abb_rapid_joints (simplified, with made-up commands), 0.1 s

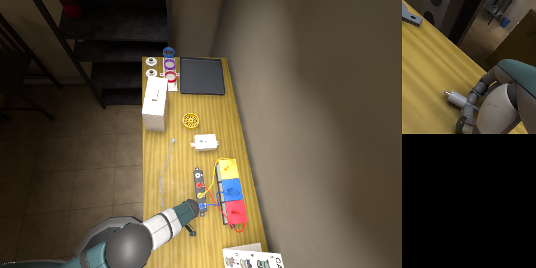R joints 63 66 89 63 -164, 214 -356 799, -17 -4 -99, -24 97 0, 0, tips 18 37 106, 19 53 107, 7 44 64. Torso joints 718. Base. Camera 269 -382 1818, 39 -14 -91, -4 -99 14
MoveAbsJ [63.0,65.8,89.2,63.0,-163.8], v10, fine, tool0;
g_MoveTo 0.0;
Set_thumb [17.7,37.1,105.6];
Set_index [19.1,52.6,107.2];
Set_middle [6.7,43.9,64.1];
Set_torso [718.2];
Set_base [0.0,0.0,0.0];

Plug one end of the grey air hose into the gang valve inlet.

MoveAbsJ [62.9,63.2,90.7,64.1,-163.8], v150, fine, tool0;
Set_thumb [20.1,53.6,96.1];
Set_index [22.9,37.3,96.8];
Set_middle [6.7,44.4,63.0];
